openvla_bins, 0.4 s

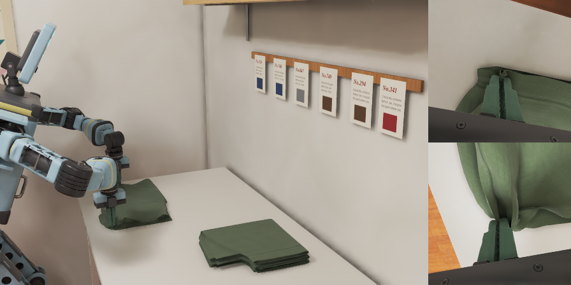R -388 302 1892, 3 97 26, 90 -14 41, 3. L -447 187 2317, 3 96 27, 93 -12 34, 4. Base. Camera 1589, -3 -96 -26

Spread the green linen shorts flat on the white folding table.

122 126 124 130 135 119 1 125 127 126 134 133 110 1 128 128 128
